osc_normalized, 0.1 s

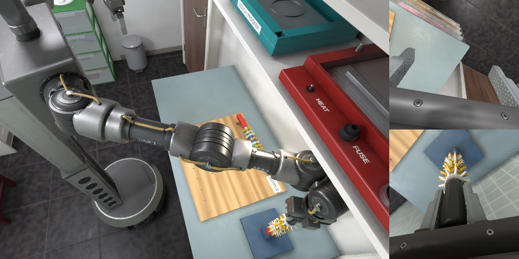R 480 -786 326, 0 -1 -100, 72 -70 0, 28. L 349 190 493, 0 0 -100, 0 100 0, 110. Base. Camera 144 -731 1017, 30 46 -83, 84 -54 1

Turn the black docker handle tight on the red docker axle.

[0.001, -0.006, 0.000, 0.003, -0.001, -0.316, 1.00, 0.000, 0.000, 0.000, 0.000, 0.000, 0.000, -1.00, 0.000, 0.000, 0.000]
